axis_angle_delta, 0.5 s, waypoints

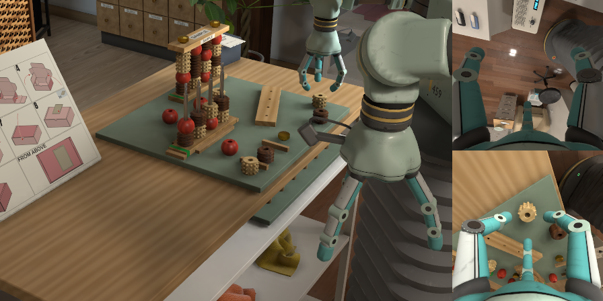R 127 -605 85, 0 1 -100, 20 98 1, 60, tips 0 -38 147, 33 19 147, -33 19 147. L 389 357 310, 0 0 -100, 0 -100 0, 142, tips 0 82 147, 71 -41 147, -71 -41 147. Base. Camera 731 1064 826, -19 -86 -48, -98 19 3

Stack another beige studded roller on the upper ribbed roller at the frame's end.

right position: -0.6 -0.3 -1.7; rotation: -0.84 0.47 -0.26 0.2; gripper: 6.1; thumb: 0.0 0.0 0.0; index: 0.0 0.0 0.0; middle: 0.0 0.0 0.0
left position: 0.1 0.0 0.0; rotation: 0.16 0.98 -0.09 0.1
base: 0.0 0.0 0.0
